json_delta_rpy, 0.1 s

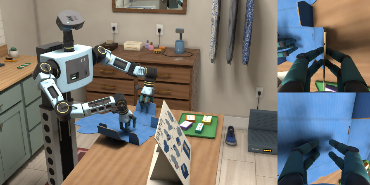R 488 15 884, -2 40 -92, -4 92 40, 23, tips 19 -18 131, 19 21 131, -19 21 131, -19 -18 131. L 480 193 945, 1 -30 -95, -4 95 -30, 0, tips 19 7 130, 19 -5 130, -19 -5 130, -19 6 130. Base. Camera 1652 -1515 1842, -54 76 -36, 82 58 -1

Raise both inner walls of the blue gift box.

{"right": {"grip": 0.28, "ring": {"ring_x": 0.0, "ring_y": -1.7, "ring_z": -0.5}}, "left": {"position": {"x": 0.6, "y": -11.9, "z": 4.6}, "rotation": {"roll": 1.0, "pitch": 0.1, "yaw": 0.2}}}
